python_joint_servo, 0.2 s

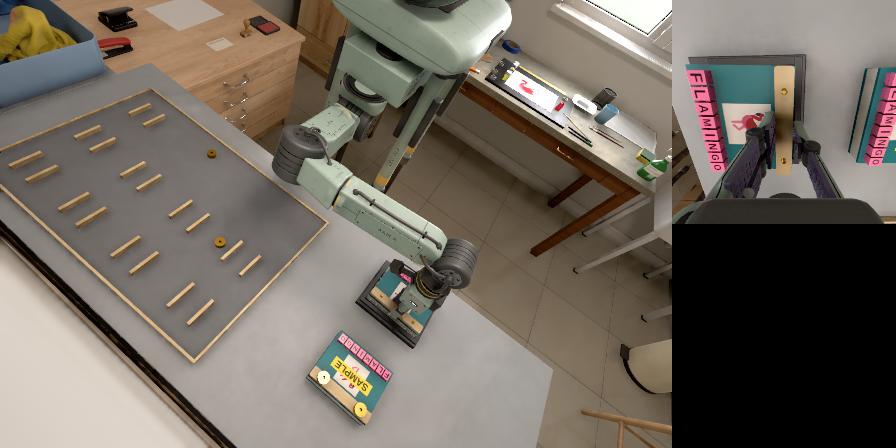R joints -1 108 -88 93 108 -91 7, 568 404 846, -1 0 -100, 100 -4 -1, 21. Torso joints 548. Base. Camera 990 278 1554, -58 -14 -80, -56 79 26
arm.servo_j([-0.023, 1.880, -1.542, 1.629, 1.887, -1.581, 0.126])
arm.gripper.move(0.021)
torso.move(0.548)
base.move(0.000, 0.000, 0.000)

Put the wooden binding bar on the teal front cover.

arm.servo_j([-0.026, 1.873, -1.548, 1.630, 1.880, -1.579, 0.128])
arm.gripper.move(0.000)
